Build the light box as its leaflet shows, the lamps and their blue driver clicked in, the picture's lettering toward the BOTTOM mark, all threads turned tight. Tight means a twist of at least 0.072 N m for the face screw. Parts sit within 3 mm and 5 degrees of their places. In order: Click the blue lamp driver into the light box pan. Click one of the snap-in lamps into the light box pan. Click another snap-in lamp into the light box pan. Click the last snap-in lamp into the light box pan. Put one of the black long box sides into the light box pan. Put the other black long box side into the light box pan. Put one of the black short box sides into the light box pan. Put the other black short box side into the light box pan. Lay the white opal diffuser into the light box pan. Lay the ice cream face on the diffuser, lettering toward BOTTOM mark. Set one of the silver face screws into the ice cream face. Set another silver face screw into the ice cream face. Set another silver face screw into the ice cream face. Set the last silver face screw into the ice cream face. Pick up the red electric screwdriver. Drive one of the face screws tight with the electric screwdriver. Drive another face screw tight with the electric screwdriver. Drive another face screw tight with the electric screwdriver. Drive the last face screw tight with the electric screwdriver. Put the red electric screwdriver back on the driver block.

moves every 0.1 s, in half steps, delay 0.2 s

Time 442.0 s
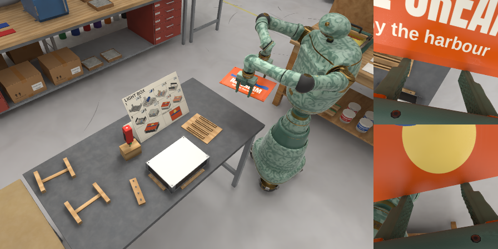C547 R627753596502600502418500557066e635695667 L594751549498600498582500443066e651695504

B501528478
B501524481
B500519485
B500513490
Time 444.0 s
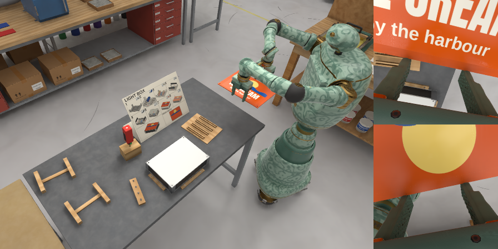C547 R628753581502600501430500571066e649695648 L587751540498600498570500429066e634695486

B502550461
B503554459
B503557457
B503559454
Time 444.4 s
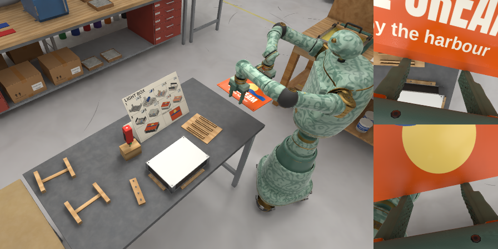C547 R627753571502600501438500578066e655695637 L582751536498600498562500422066e623695476

B504561453
B504562453
B503562452
B503563451
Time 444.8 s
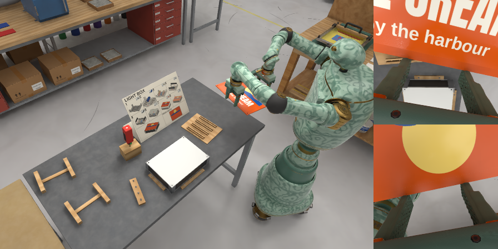C547 R624753560502600501448500586066e660695621 L575751531498600499551500414066e607695467

B504562453
B504561454
B503560454
B503559455
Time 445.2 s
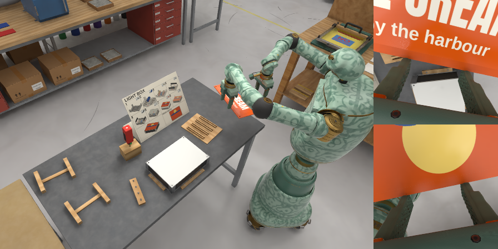C547 R620753548502600501461500592066e664695604 L567750526497600499539500408066e590695458

B503555458
B503552460
B503549462
B502545465
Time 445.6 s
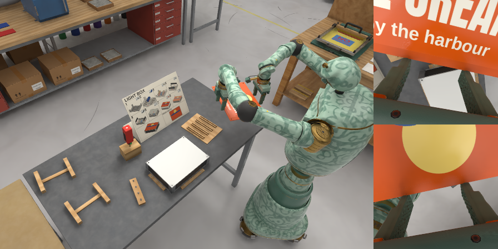C547 R614753538503600500474500596066e665695587 L558751523497600499526500404066e573695453

B502541469
B501536473
B501531476
B501526480
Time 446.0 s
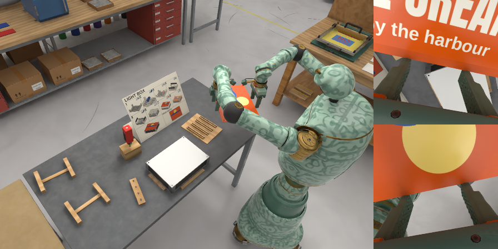C547 R608753531503600500484500599066e665695574 L551751522498600500516500401066e558695450

B501521484
B500516488
B500510492
B501504498
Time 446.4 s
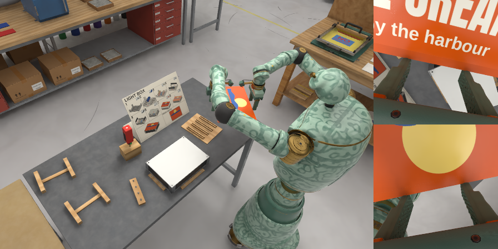C547 R605753527503600500490500599066e664695567 L547751522498600500510500400066e550695450

B503502506
B508503516
B513504527
B517506535
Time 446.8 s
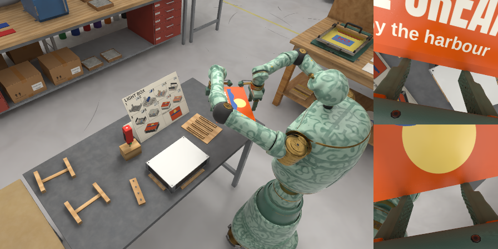C547 R603753526502600500491500600066e662695565 L546750521497600500509500400066e548695449

B519507538
B518507536
B515506530
B511504521
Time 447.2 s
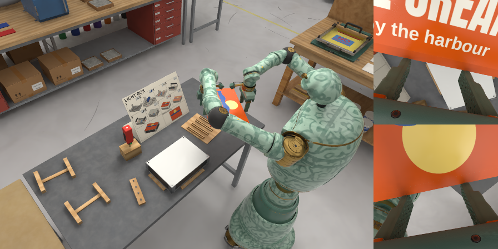C547 R588753522503600500480500598066e641695567 L531751511498600500520500402066e540695438

B505502510
hold
B500500501
B501500502
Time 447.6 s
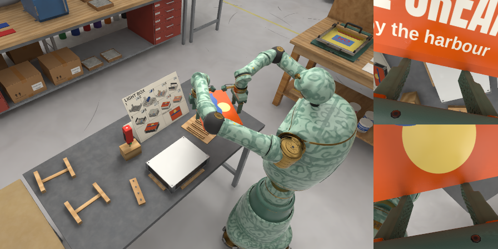C547 R580753519503600500475500597066e633695567 L524751505498600500525500403066e538695434

B502500504
B502501505
B503501505
B503501506
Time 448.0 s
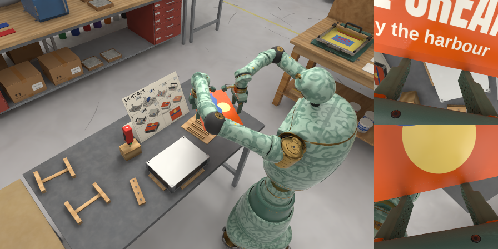C547 R580753519503600500474500597066e632695567 L524751505497600500525500403066e538695434

B504501508
B504502509
B505502510
B505502510
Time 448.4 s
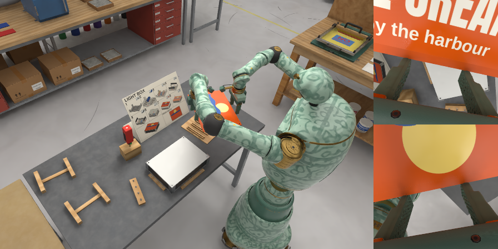C547 R578753518503600500473500596066e629695567 L522751503497600499527500404066e537695432

B506502511
B506502512
B506502513
B507503514
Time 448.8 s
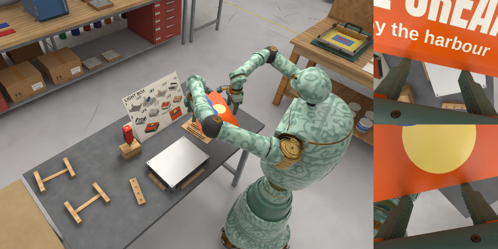C547 R573753516503600500470500595066e623695567 L518751499497600499530500405066e535695429

B508503515
B508503515
B507503515
B508503516
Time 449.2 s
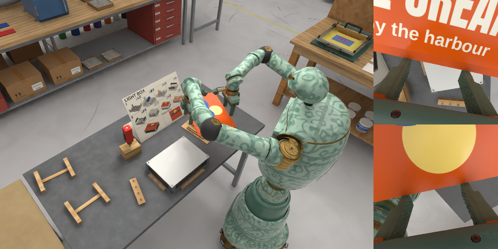C547 R568753513503600500466500594066e615695566 L514751494497600499534500406066e534695425

B508503517
B508503517
B509503518
B509503518
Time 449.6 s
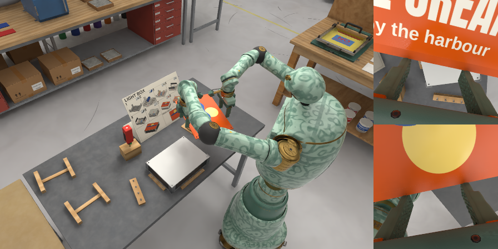C547 R562753510502600501461500592066e607695565 L508751488498600499538500408066e532695420

B509503518
B509504518
B509504519
B509503519
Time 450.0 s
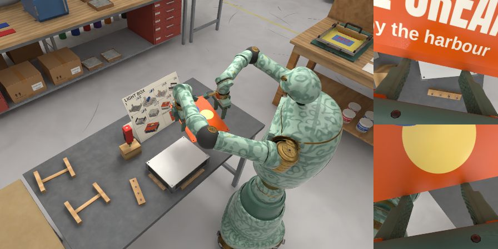C547 R555753506503600501457500590066e597695564 L503751482498600499543500410066e530695415

B510503519
B509504518
B509504518
B509503518
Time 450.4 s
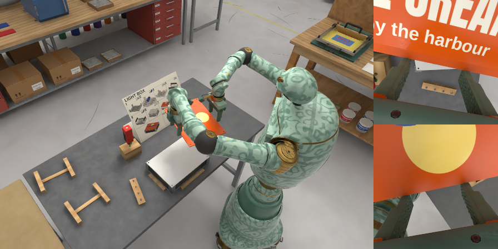C547 R548753501502600501452500588066e587695561 L498751474498600499548500412066e528695409

B509503518
B509503518
B509503517
B508503517
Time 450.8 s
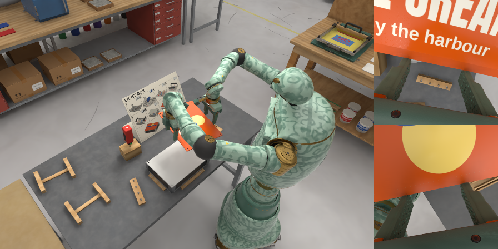C547 R541753496502600501447500584066e575695557 L492751466498600499553500415066e527695401

B508503516
B508503516
B508503515
B507503515
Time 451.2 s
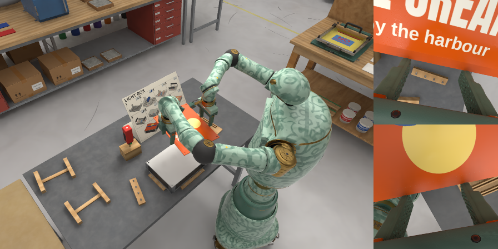C547 R536753492502600501443500582066e569695555 L489751459498600499557500418066e526695397

B507503514
B506502513
B506502512
B506502511
